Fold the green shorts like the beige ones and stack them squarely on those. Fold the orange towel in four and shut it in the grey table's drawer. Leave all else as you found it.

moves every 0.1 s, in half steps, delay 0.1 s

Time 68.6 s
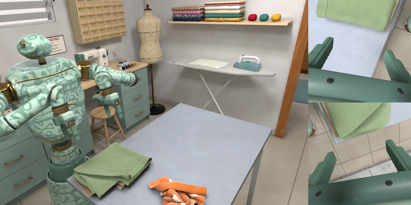C525 R403635442520597483573474437090e335606415 L443635489519597483427526563090e460607561

B520523474
B523525471
B524527468
B525529467
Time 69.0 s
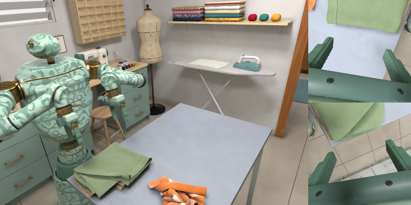C525 R408635438518597482568474431090e338606417 L452635481518597481432526569090e475607552

B526529467
B526529467
B526528467
B524527468
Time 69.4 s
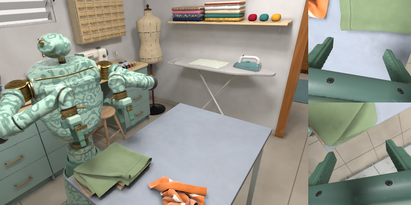C525 R414635434517597480562474426090e341606418 L460635473516597480438526574090e488607542

B522525471
B520522475
B517519478
B514516482
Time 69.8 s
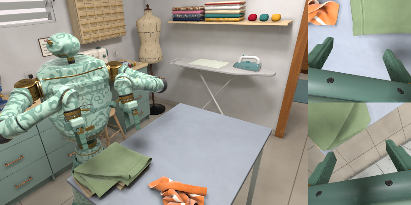C525 R418635429515597479555474421090e345606419 L468635464514597479445526579090e501607531

B510512487
B506507492
hold
hold
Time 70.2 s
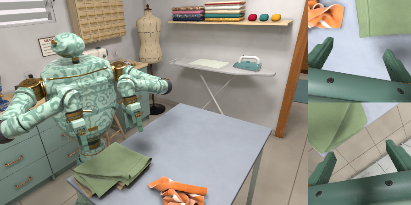C525 R420635427514597478553474419090e347606420 L471635460514597478448526581090e508607524

hold
hold
hold
hold
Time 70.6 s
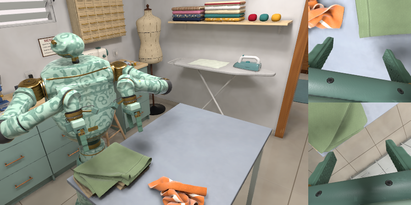C525 R420635427514597478553474419090e347606420 L471635460514597478448526581090e508607524

hold
R499498502 L499498502
hold
Re502500494 Le505500496
R500498500 L500498500
R500498500e504500491 L500498500e507500493
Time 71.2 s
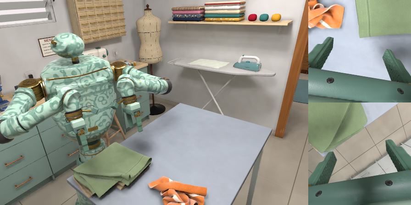C525 R420635427514597478553474419090e347606420 L471635460514597478448526581090e508607524

R500494500e505500489 L500494500e508500491
Re506504487 L499498502e509502489
Re506500487 Le509500489
R499498502e506500487 Le509502489
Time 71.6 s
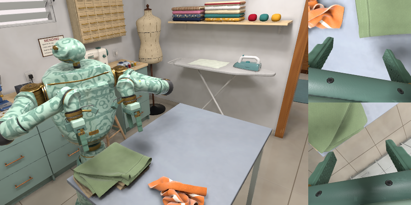C525 R420635427514597478553474419090e348607417 L471635460514597478448526581090e510607522

Re506502487 Le509502489
Re506502487 Le509502489
Re506502487 Le509502489
Re506502490 Le508502491
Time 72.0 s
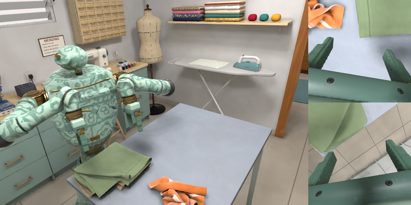C525 R420635427514597478552474419090e349607414 L471635460514597478448526581090e512608519

Re505502492 Le505502492
Re505502492 Le505502492
Re505504492 Le505504492
Re505506492 L498500499e505506492
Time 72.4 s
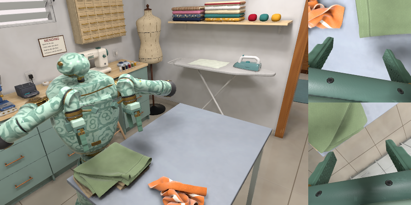C525 R420634427514597478552474419090e350608413 L471635460514597478448526581090e513608518

Re504504493 Le504504493
R499500502e503504495 Le503504495
Re502504497 L499500502e504504498
R499502502
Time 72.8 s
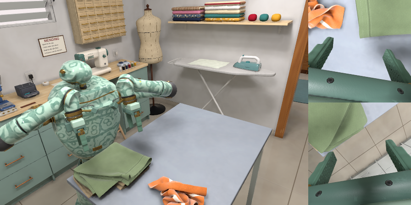C525 R420634427514597478552474419090e351609411 L471635460514597478448526581090e514609517

Re501502498 L500502500e503504499
L500500500499500502500
hold
hold
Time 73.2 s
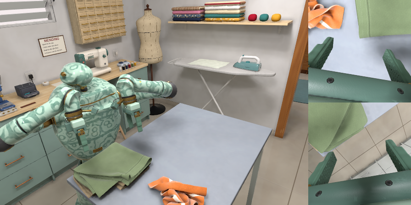C525 R420635427514597478552474419090e351609411 L471635460514597478448526581090e514610516

hold
R523516501504512498495e516500501 L527514484497504498494e509520508
R550530499510526495490e534504503 L554528468493510496489e516536515
R563536498512530493500 L568536460493514496500
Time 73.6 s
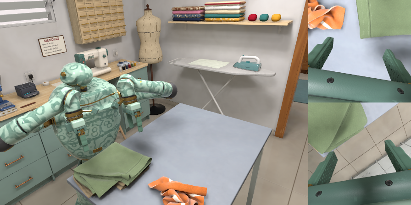C525 R423637427514597479547475415080e354609411 L474637458514596476450528582079e516613518

R562536499512532493496 L566534459492514495495
R559536500512532493500 L562532459492512495500
R559536500512532493495 L564532460490512494495
R560538498510532492500 L565534461490514494500
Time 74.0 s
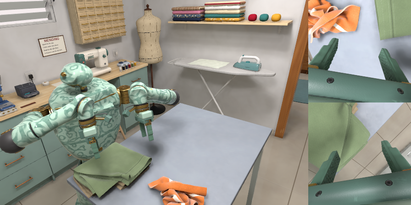C525 R434644427514598484528481406076e362612412 L486643450514595470458533584074e518624519

R560538498510532492495 L565534461492514495495e493576496
R560536498510532492500e546534510 L564532460492512495500e488574492
R560536498513532491495 L564532460490512494494e485570490
R562536499513532491500 L564532460491514492500e481566488
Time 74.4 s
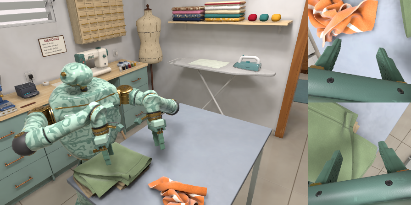C525 R447652426515598488504487401066e372617414 L500650441513592463467539586064e517639518

R562536499510530492495 L564532460491514492495
R561536501510530492500 L564532460490512494500
R559536500512532493496 L564532460490512494495
R560536498512532493500 L564532460490512494500
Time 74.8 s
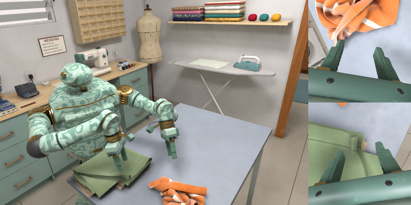C525 R462661426518598493478497402052e384624419 L516658431513589456478546586048e512653514

R560536498510532492495 L564532460490512494495
R560536498510532492500 L564532460490512494500
R560536498511532490495 L564530460490512494495
R562536499511532490500 L564530460490514494500
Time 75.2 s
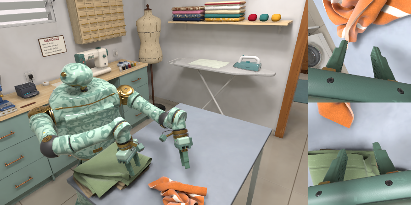C525 R475668425521598497456506410042e393629425 L529665422511585449488552585038e509655511

R558532499510530492500 L559528464492512495500
R535520501505520496500 L537516479493506496500
R512506500
R500498500 L500496500
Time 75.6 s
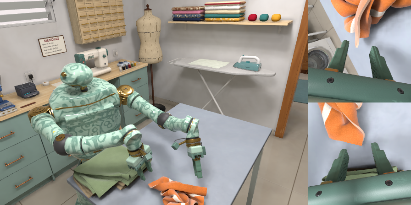C525 R485674425524597498441513420042e400631430 L539670416510583445495556583038e508653508

R499498502501500498500 L498498499498500499500
hold
hold
R503516499 L501512491
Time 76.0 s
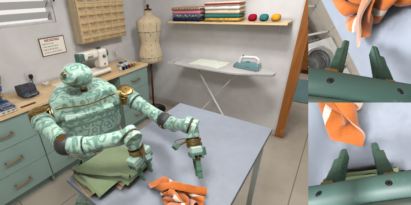C525 R485674425525597498441514420042e399631430 L539670416510582444495557582038e508653509

R507534500 L503528481
R510544499 L505536477
R508542498 L505534477
R507540500 L504532479
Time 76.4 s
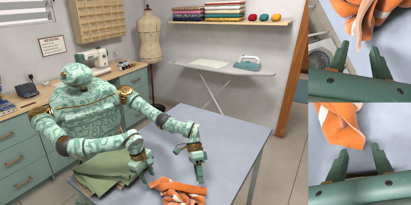C525 R486680424525597499441514420042e401634432 L540675413510582444495556582038e506653506

R506538499 L504530479
R504532500 L502526482
R502524501 L501520487
R499520502 L502518489
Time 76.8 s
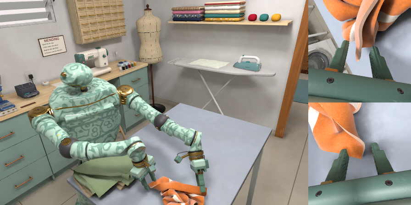C525 R487688424525597499441514420042e402639434 L541682408510582444495556582038e503652502

R497518501 L502516489
R498510499 L502508494
hold
hold
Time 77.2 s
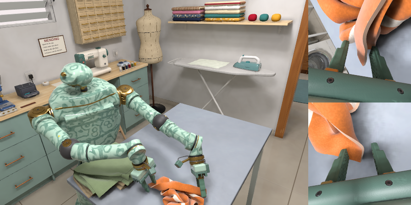C525 R487691424525597498442513420042e402640434 L541686406510582444495557582038e501651500

hold
hold
hold
L501500498
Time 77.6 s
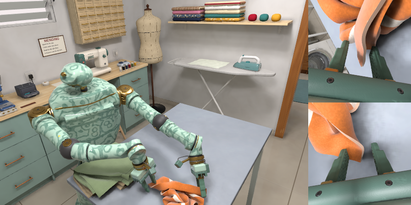C525 R487691424525597498442513420042e402640434 L541686406510582444495557582038e501651500

hold
hold
hold
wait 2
R500506500500500500492 L500500500500500500490
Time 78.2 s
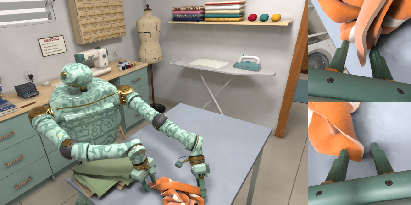C525 R487691424525597498442513420042e402640434 L541686406510582444495557582038e501651500

L500500500500500500490
hold
hold
R501504503501500498491 L500498500500500500492
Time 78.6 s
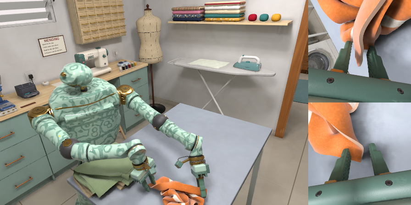C525 R487692424524597497441513420034e402640434 L541686406510582444495557582028e501651500

hold
hold
L500500500
R501504503503500499492 L500500500500500500492
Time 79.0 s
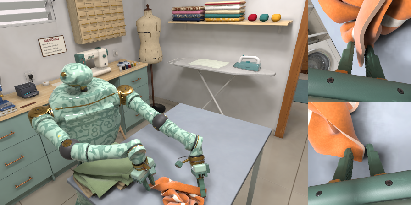C525 R487692424525597497441513420025e402640434 L541686406510582444495557582020e501651500

hold
R502502501500500500497 L500498500500500500503
hold
R502502501500500500493 L500500500500500500495
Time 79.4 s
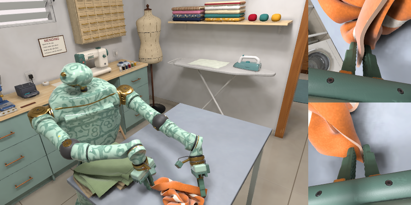C525 R487692424524597498441513420014e402640434 L541686405510582444495557582015e501650499

hold
R499502502501500498503
L499498502500500500503
R500502500500500500495 L499498502500500500495
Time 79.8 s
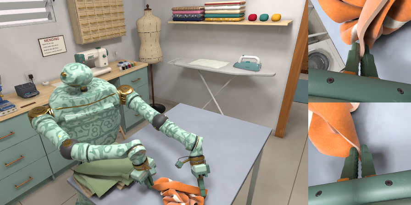C525 R487692424525597499442514420007e402641434 L541686405510582444495557582006e501650499

hold
hold
hold
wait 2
R497484498 L500486504
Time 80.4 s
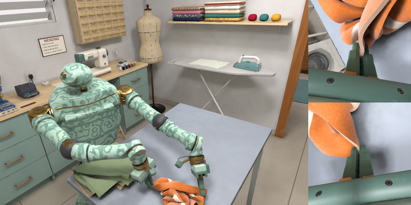C525 R488692424525597499441514420003e402641434 L541686406510582444495557582003e501650499

R498468496 L500472507
R499456494 L499466509
R499456497 L499466509
R498458496 L499466509
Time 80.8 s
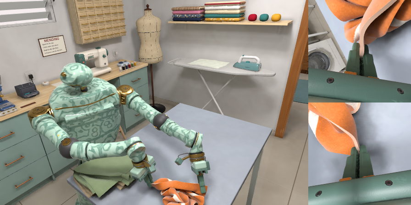C525 R487685423525597498441514420003e402637434 L541680407510582444495557582003e503650501

R496458495497498501500 L499466509
R492456490493490503500 L497464512500496500500
R486454484488482504500 L495460516501492503500
R483454482485476505500 L495460518501490503500
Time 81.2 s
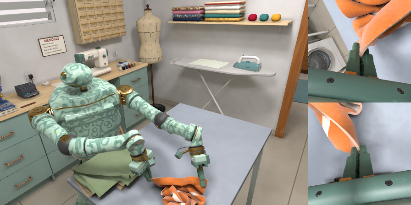C525 R487678422524597497444511418003e402633433 L541674409511582444494557582003e504649502

R483456482484476506500 L495458518502490501500
R483456482484476506500 L494460520502490501500
R483454482485476505500 L494460520501490503500
R483454482485476505500 L495460518501490503500
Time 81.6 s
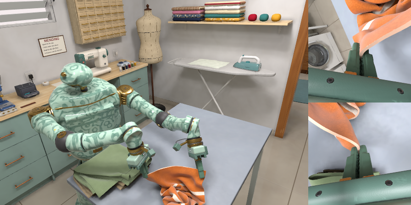C525 R483668418521597490459500409003e401628432 L541666413514583446488556582003e506649504

R483454482484476506500 L495458518502490501500
R484454480482476505500 L493458519500490500500
R485456483483476504500 L493460519499490502500
R485460483485476505500 L487464520501490503500
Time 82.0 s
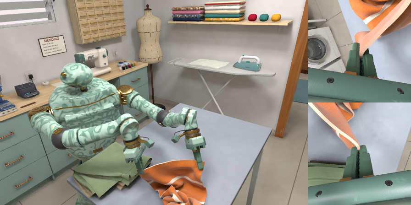C525 R480658414520596483476488404003e399623430 L540657417518583447481556581003e507647505

R486464484484476506500 L480466520501488503500
R486464484482476505500 L477466521502488501500
R486464484482476505500 L477466521502490501500
R486466484482474505500 L475466520501490503500
